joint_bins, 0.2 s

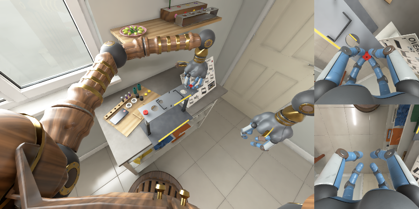R joints 91 84 -90 139 86 -95 47, 426 -410 249, 0 0 -100, 100 2 0, 38, tips 0 -29 179, 28 0 179, 0 29 178, -28 0 179. L joints 12 90 -86 85 89 -94 -58, 695 -88 296, 0 0 -100, 64 76 0, 20, tips 0 21 177, 20 1 177, 1 -19 177, -20 0 177. Torso joints 432. Base. Camera 109 12 809, 60 13 -79, 21 -98 0

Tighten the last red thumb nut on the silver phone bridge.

128 128 128 128 128 128 128 50 128 128 128 128 128 128 128 128 128 128 128 128 128 127 129 129 126 127 57 7 128 128 128 128 128 128 128 128 128 128 128 128 128 128 128 128
